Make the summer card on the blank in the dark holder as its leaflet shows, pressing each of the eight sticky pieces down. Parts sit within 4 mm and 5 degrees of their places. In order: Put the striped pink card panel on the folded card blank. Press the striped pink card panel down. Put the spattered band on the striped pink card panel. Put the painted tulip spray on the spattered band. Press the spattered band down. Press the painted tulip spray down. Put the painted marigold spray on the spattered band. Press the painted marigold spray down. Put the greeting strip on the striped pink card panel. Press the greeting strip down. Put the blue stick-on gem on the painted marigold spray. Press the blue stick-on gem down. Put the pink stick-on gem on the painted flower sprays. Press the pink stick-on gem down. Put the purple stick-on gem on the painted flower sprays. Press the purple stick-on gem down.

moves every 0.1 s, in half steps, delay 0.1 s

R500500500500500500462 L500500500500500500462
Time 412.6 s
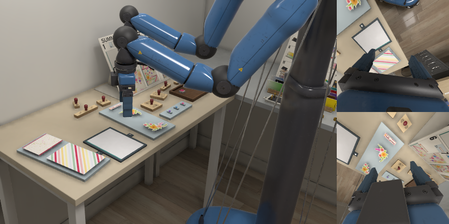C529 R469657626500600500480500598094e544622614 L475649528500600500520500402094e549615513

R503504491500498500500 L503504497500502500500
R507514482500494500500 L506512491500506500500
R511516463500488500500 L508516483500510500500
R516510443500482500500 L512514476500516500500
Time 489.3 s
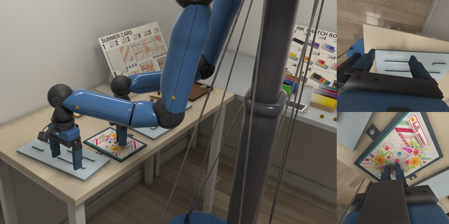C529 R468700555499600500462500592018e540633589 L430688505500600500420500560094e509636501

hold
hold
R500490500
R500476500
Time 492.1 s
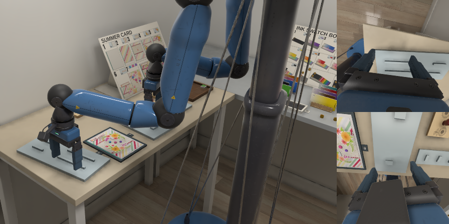C529 R496682590499600500538500593094e575636601 L429688505500600500420500560094e509636501

hold
hold
hold
hold
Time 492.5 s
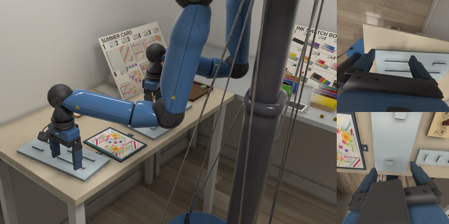C529 R496682590499600500538500593094e575636601 L429688505500600500420501560094e509636501

done
